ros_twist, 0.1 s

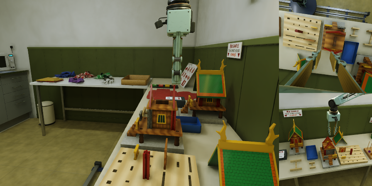R 509 -638 323, 0 -2 -100, 100 -1 0, 39. Camera -219 -596 427, 96 14 -23, 15 -99 0

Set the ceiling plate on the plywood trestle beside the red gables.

twist: {linear: {x: 0.125, y: 0.142, z: -0.003}, angular: {x: 0.00, y: 0.00, z: 0.00}}
gripper: {position: 0.039}
